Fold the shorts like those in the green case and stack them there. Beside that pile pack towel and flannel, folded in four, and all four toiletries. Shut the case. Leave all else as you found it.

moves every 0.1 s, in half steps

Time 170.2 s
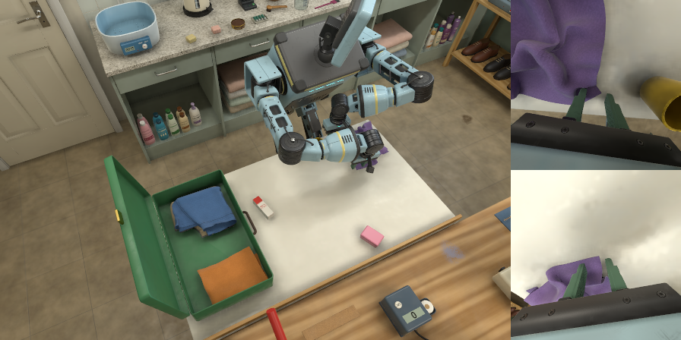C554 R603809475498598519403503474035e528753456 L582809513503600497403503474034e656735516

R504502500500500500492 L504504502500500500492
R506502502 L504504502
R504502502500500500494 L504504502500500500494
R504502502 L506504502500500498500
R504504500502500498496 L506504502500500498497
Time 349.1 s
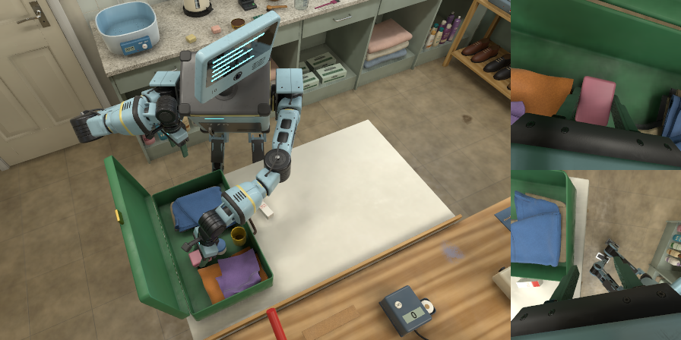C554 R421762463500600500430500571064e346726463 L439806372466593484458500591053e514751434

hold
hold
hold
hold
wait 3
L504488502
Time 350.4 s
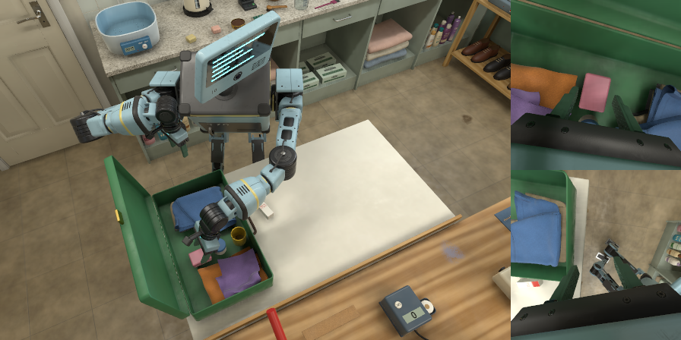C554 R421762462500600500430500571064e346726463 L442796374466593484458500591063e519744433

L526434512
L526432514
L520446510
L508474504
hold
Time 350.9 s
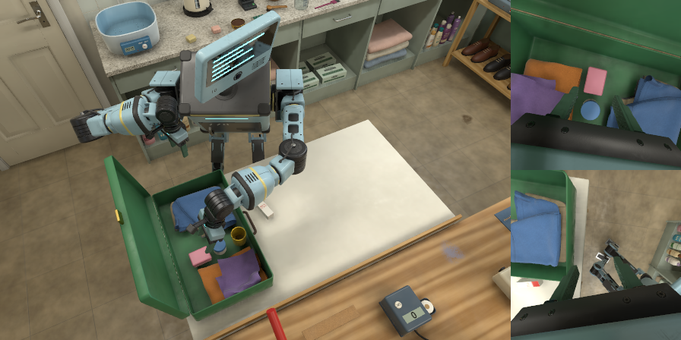C554 R421762463500600500430500571064e346726463 L447781376467593484458500591063e526736433

hold
hold
L526490518500514500497
L550480534500528500500
L562476540500532500500
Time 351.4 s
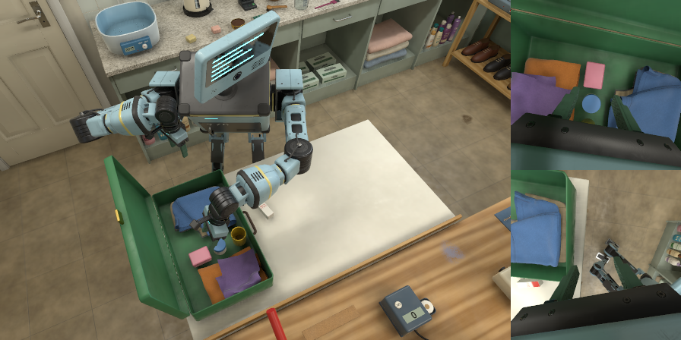C554 R421762462500600500430500571064e346726463 L452779379465593487467500594060e533736433

L560478542500532498500
L556482540500534498500
L554484540500534498497
L554490540500534498500
L554490540500534498500
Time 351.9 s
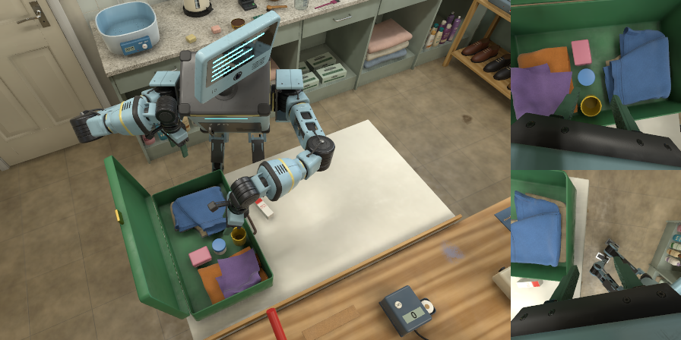C554 R421762462500600500430500571064e346726463 L468774390464593497497502600057e550735436

L552494540502532498500
L550496538502532498497
L548500538500534498500
L548502538500534498500e540498516
L546506538500532498500e538502516
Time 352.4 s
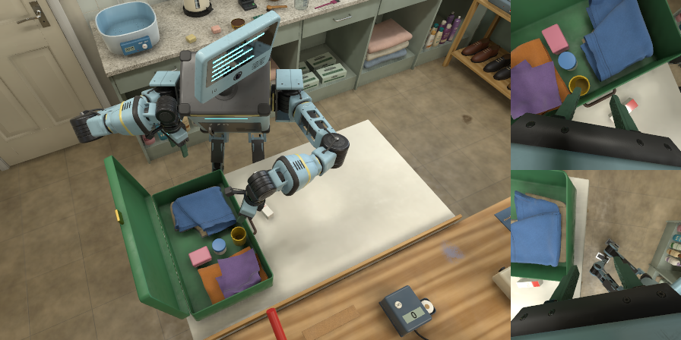C554 R421762462500600500430500571064e346726463 L480774400466594507525502597054e563736440

L544508536500532498500e536508516
L542512538500532496500
L542512536500532498500
L542516536500532498500
L540520534500532498500
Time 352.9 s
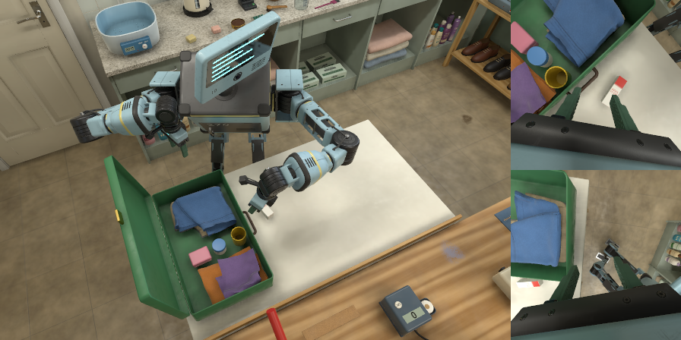C554 R421762462500600500430500571064e346726463 L493777411472595517556502583054e572739445

L536522534500534498500
L536524534502534498500
L536528534502532498500
L532530532500530498500
L520518518500518498500
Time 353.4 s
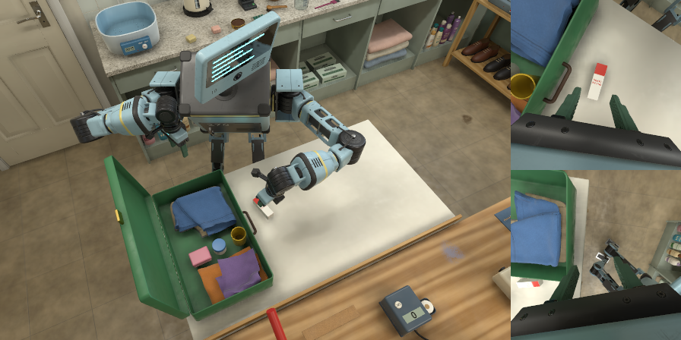C554 R421762462500600500430500571064e346726463 L502783419479595524577501564054e579743449

L506506506500506498500
L500500500
hold
L500504500
L494530504
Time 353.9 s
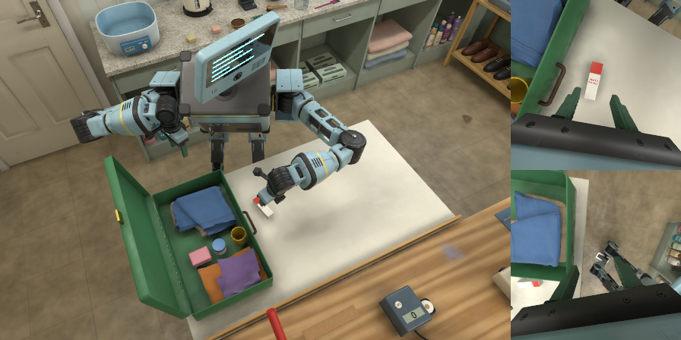C554 R421762462500600500430500571064e346726463 L504785420482595524580500560054e579744449

L488556508500502500500e500518500
L484568510500504500500
L486566508
L488556510500502500500
L492544510
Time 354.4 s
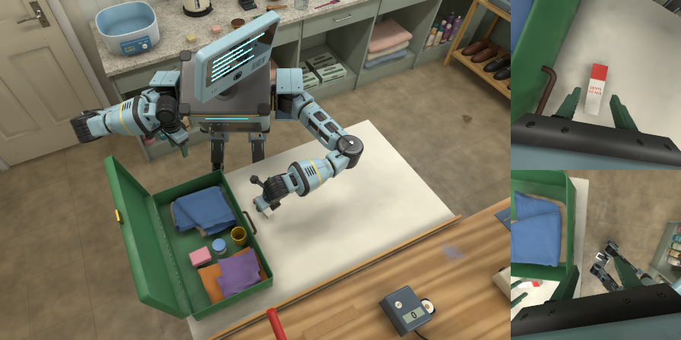C554 R421762462500600500429500571064e346726463 L501801423482595525581500558054e578751448

L492538510
L494536510
L496522506
hold
L500500500
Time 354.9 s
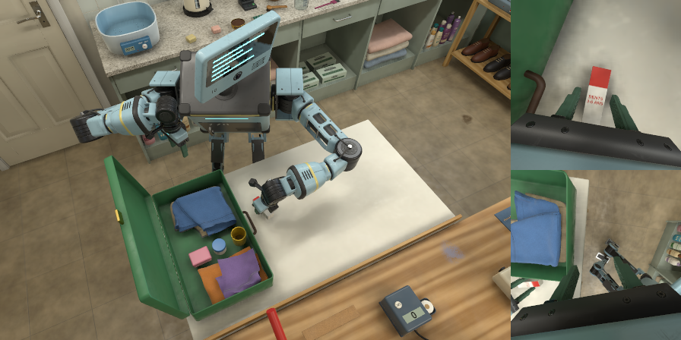C554 R421762462500600500430500571064e346726463 L499808425482595525581500558054e578754448

L500500500500500500497
hold
L500500500500500500497
hold
L500500500500500500497
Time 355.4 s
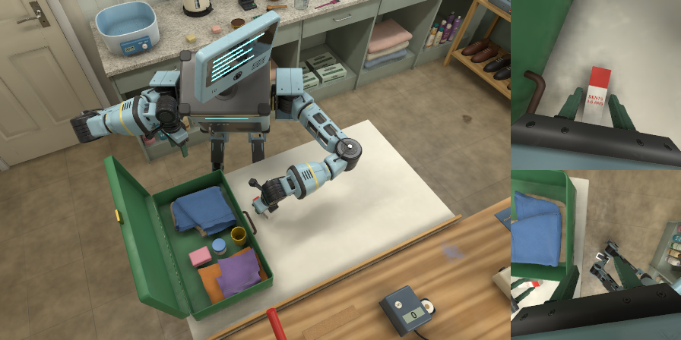C554 R421762462500600500430500571064e346726463 L499808425482595525581500558046e578754448

hold
L500500500500500500497
hold
L500500500500500500497
hold
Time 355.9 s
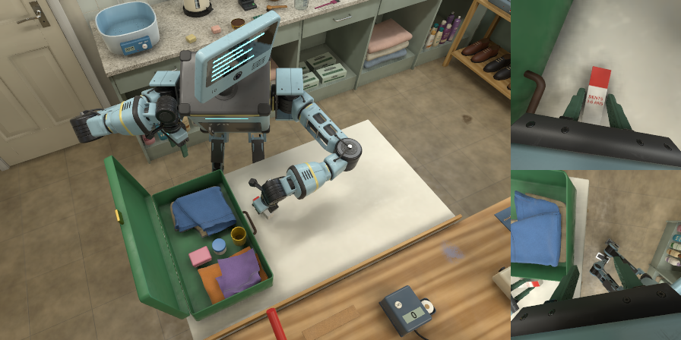C554 R421762462500600500430500571064e346726463 L499808425482595525581500558040e578754448

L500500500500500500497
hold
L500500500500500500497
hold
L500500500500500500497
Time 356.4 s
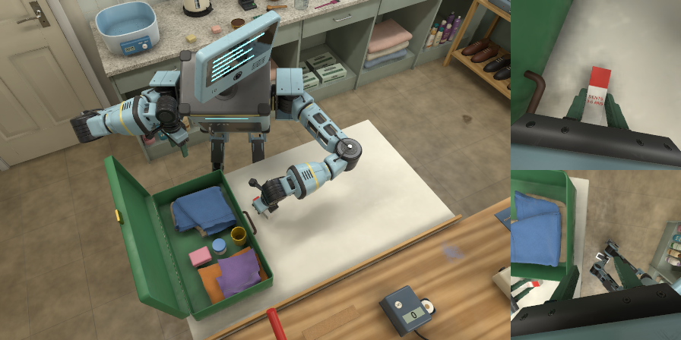C554 R421762462500600500430500571064e346726463 L499808425482595525581500558034e578754448

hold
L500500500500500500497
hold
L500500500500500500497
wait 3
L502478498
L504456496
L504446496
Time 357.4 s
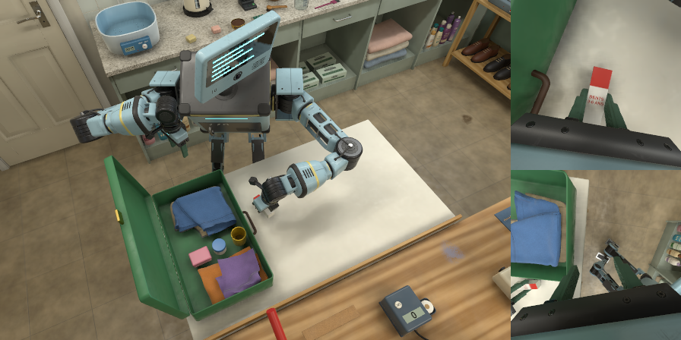C554 R421762462500600500430500571064e346726463 L500803424482595525581500558030e578752448

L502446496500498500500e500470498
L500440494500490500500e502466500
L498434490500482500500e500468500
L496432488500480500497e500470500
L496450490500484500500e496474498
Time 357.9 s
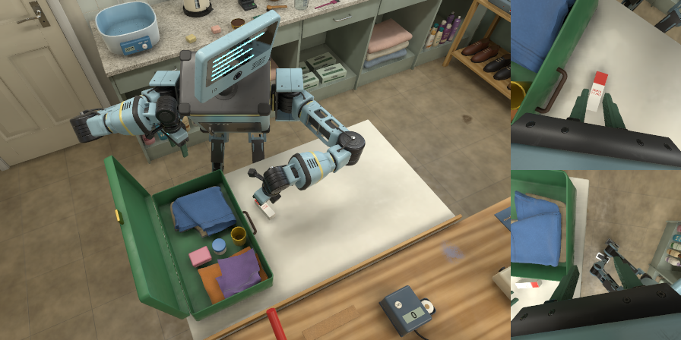C554 R421762463500600500430500571064e346726463 L499787422480595522575500567024e578744448

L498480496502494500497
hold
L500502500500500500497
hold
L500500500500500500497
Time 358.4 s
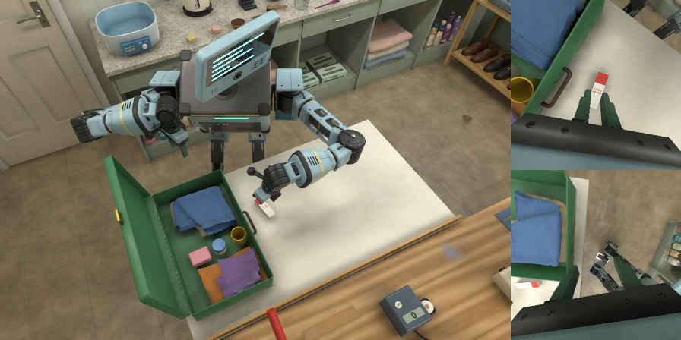C554 R421762462500600500429500571064e346726463 L499784422479595522572500569018e578742448

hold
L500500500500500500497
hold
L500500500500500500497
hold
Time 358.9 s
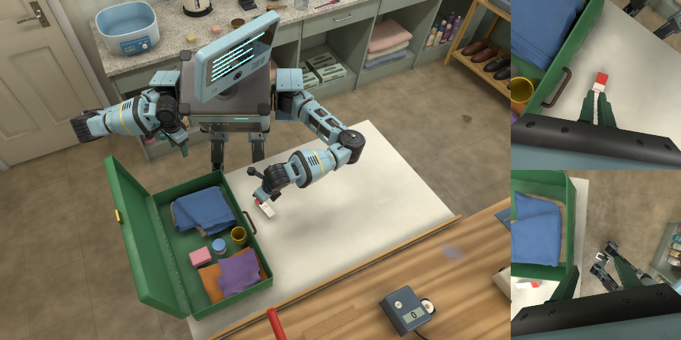C554 R421762462500600500430500571064e346726463 L499784422479595522572500569008e578742448

L500500500500500500497
hold
L500504500500502500517
L504518500500506500500
L510532498500508500528
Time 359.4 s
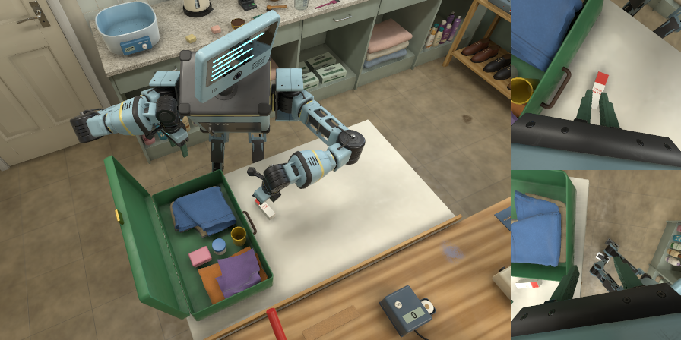C554 R421762463500600500430500571064e346726463 L499785422479595523574500567017e578743448

L512538498500510500500
L512538498500512500521
L510538498500512500500
L508536498500510500500
L502536502
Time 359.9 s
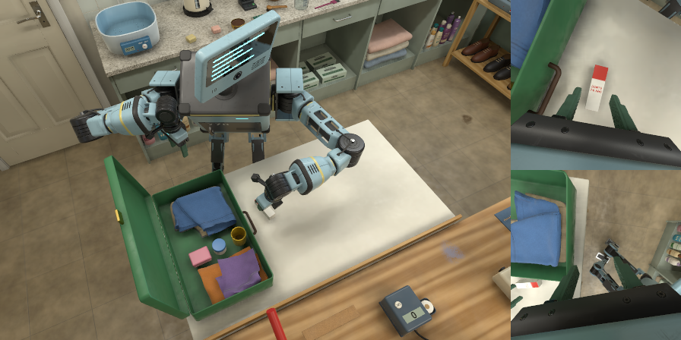C554 R421762462500600500430500571064e346726463 L502796421482595525580500559052e578749449

L498538506
L494540508
L494536508
L494528508
L496520506
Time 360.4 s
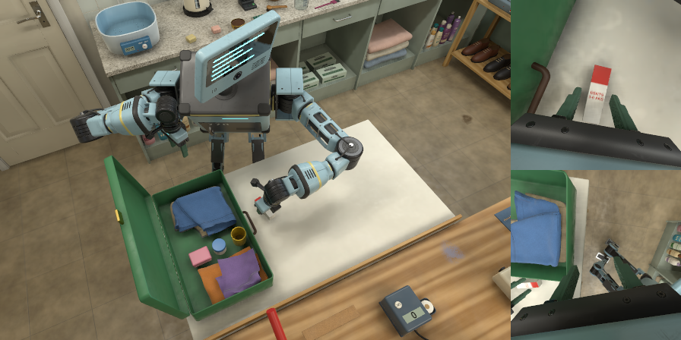C554 R421762462500600500430500571064e346726463 L501805423482595525581500559052e578753449

L498516504
L498514502e500498500
L498508502
hold
hold
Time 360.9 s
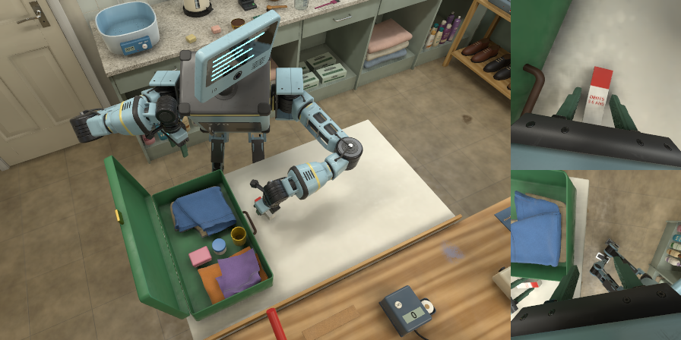C554 R421762462500600500429500571064e346726463 L500808424482595525581500559052e578753449

L500500500500500500493
hold
L500500500500500500493
hold
L500500500500500500493
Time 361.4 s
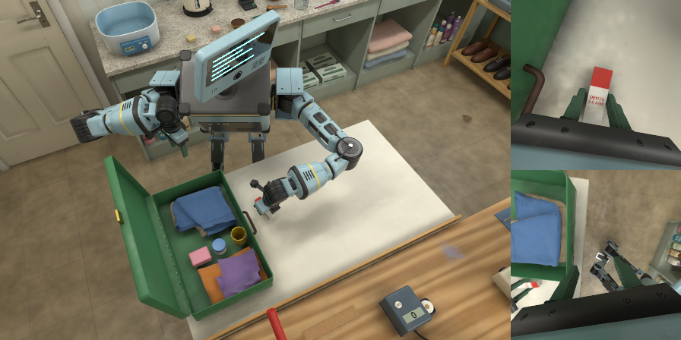C554 R421762462500600500430500571064e346726463 L500808424482595525581500559039e578753449

hold
L500500500500500500493
hold
hold
hold
L500500500500500500493
L500500500500500500504
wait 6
L500494500
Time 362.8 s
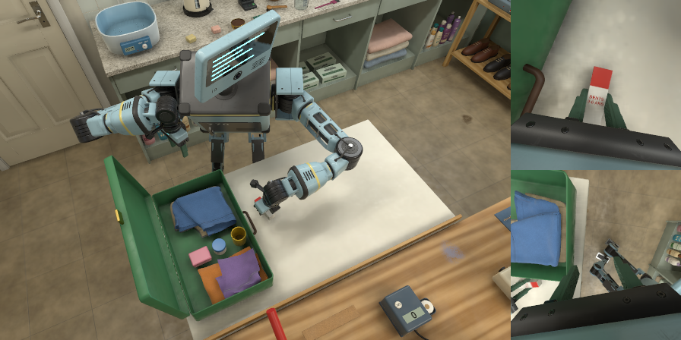C554 R421762462500600500430500571064e346726463 L500808424482595525581500559029e578753449

L500486500
L500476498
L502470498
L502478498
L500492500
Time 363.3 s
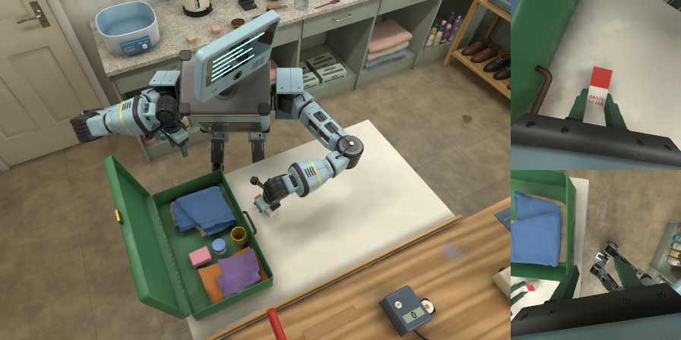C554 R421762463500600500430500571064e346726463 L501803424482595525581500559029e578751449

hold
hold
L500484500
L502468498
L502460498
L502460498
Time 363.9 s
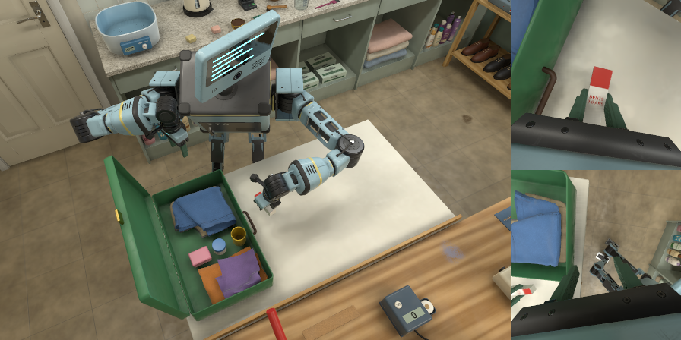C554 R421762462500600500430500571064e346726463 L501798423482595525581500559029e578749449

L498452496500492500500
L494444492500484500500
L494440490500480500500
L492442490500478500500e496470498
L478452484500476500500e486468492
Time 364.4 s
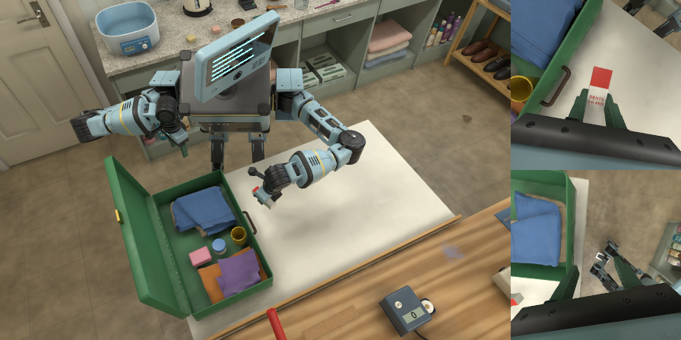C554 R421762462500600500430500571064e346726463 L500784422479595522573500569029e578742448

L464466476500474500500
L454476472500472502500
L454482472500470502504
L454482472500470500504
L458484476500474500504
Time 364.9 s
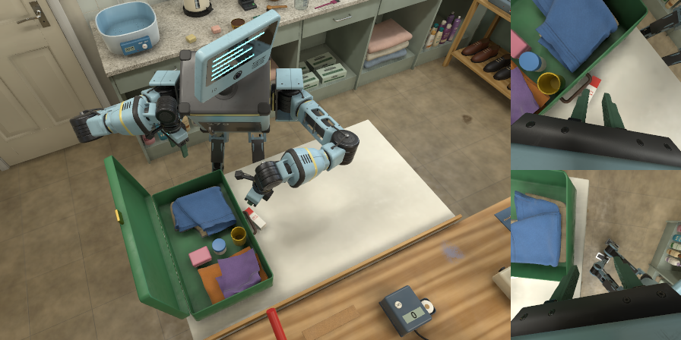C554 R421762462500600500430500571064e346726463 L488775414473595516550500586025e570738443

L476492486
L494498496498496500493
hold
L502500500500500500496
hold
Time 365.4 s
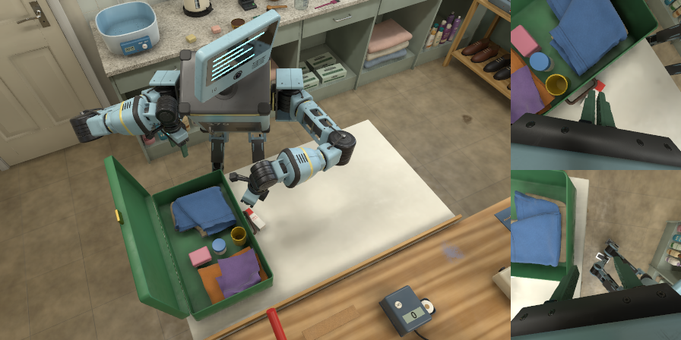C554 R421762463500600500429500571064e346726463 L485774413473595514545500589005e567737442

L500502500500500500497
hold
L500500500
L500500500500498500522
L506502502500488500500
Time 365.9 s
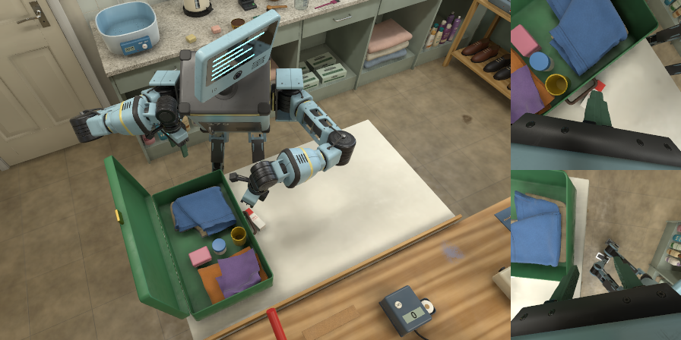C554 R421762463500600500430500571064e346726463 L485775413473595514545500590000e567737442

L512502504500476500540
L512502504500470500531
L512504502500468500538
L512506502500468500500
L512506502500468500531
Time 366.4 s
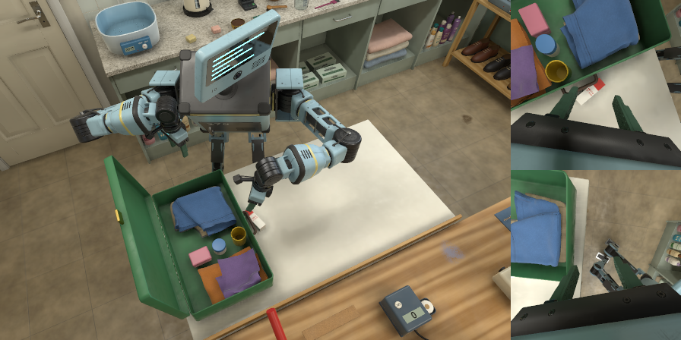C554 R421762462500600500430500571064e346726463 L489776413470595506519500598066e573737446

L510508502500470500500
L510508502500470500530
L510510502500470500500
L508510502500468500500
L508512502500468500500
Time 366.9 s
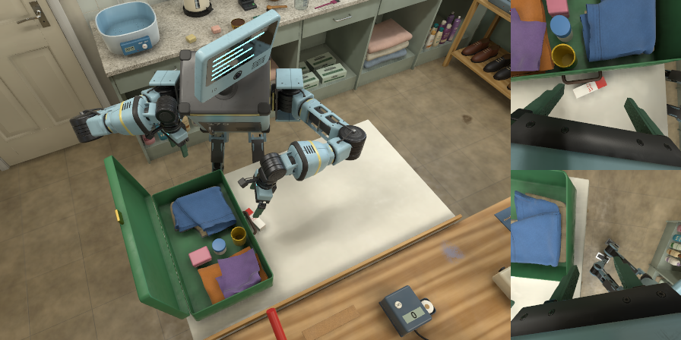C554 R421762462500600500430500571064e346726463 L491778414469595497489500599110e578737449

L508512502500470500500e514496510
L508514502500470500500e512492510
L506514500500470500500
L506514502500470500500
L506518502500468500500
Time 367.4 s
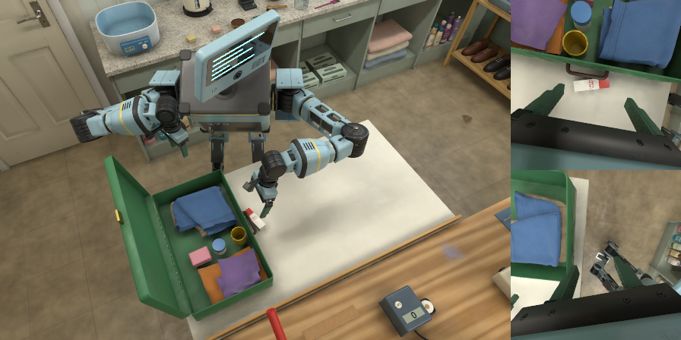C554 R421762463500600500430500571064e346726463 L493781414471595489464500593110e580736451

L506518500500468500500
L504518500500470500500
L504520500500470500500
L504520502500472500500
L502512502500482500500
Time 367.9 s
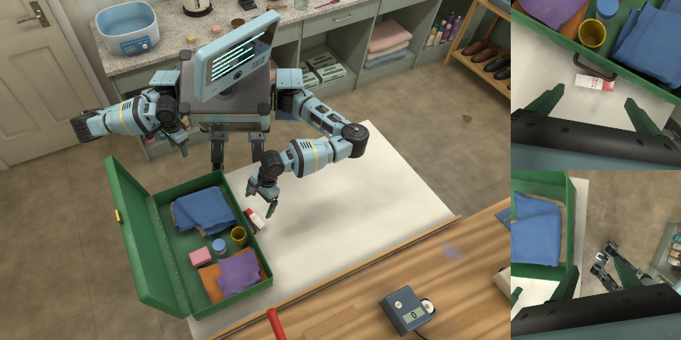C554 R421762462500600500430500571064e346726463 L494787415476595480436500577110e581738451

hold
hold
hold
L496524496500500500500
L494550492500498500500
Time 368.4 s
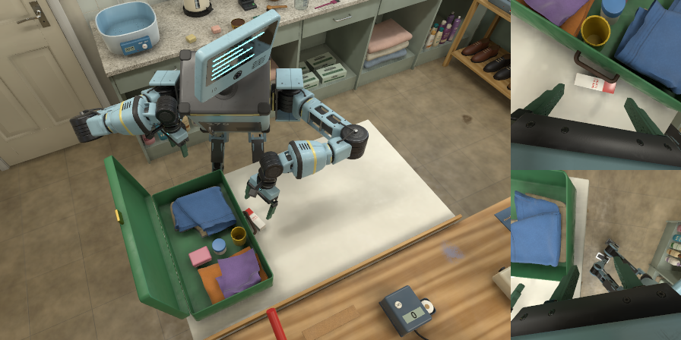C554 R421762463500600500430500571064e346726463 L494791414477595479434500575110e581739451

L494560490e492524492
L494554490500498500500e490520492
L492544492e490520492
L492532496e492514494
L494526496
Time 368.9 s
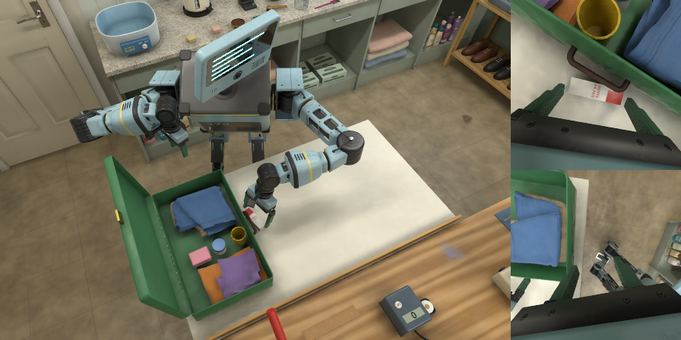C554 R421762462500600500430500571064e346726463 L492803412477595479433500574110e578744449

L496524494
L494526494
L494524496
L496514498
hold
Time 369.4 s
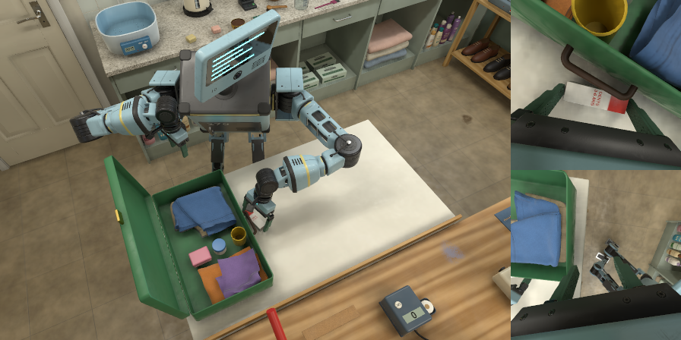C554 R421762462500600500430500571064e346726463 L491808411477595479433500574110e577747447

L500500500
L500500500500500500460
L500500500500500500460
L500500500500500500460
L500500500500500500490
L500500500500500500490
L500500500500500500490
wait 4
L506498502
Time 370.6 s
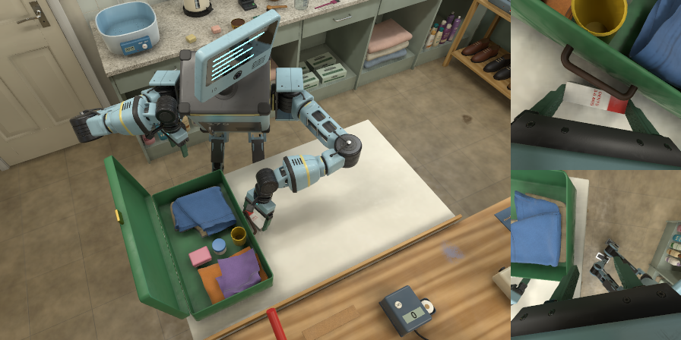C554 R421762462500600500430500571064e346726463 L491808411477595479433500574100e577748447

L512496504
L516494506
L518496508
L520496506
L518496506
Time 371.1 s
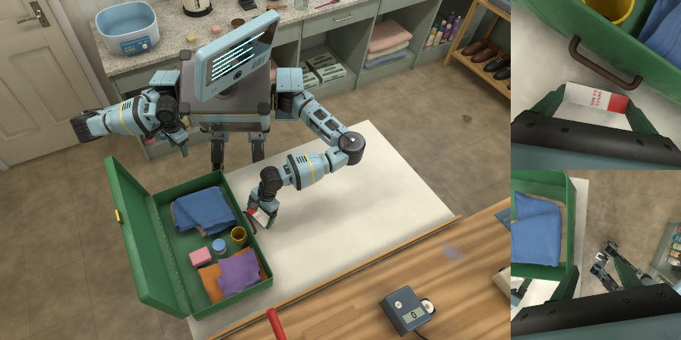C554 R421762462500600500429500571064e346726463 L495807413477595479433500574100e581747450

L516490502
L514484496
L514482492
L514482492
L512478488
